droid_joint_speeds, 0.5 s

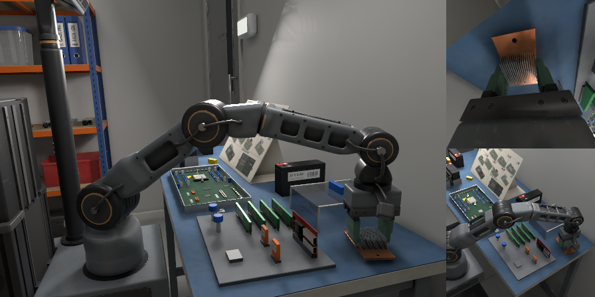R joints 25 47 57 1 76 -100, 593 -252 35, 0 1 -100, -96 27 0, 52. Torso joints 402. Base. Camera 152 -783 362, 24 95 -21, 97 -25 -3

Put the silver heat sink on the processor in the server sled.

[-0.10, -0.33, 0.11, 0.00, 0.22, 0.07, 0.51, 0.000, 0.000, 0.000, 0.000]
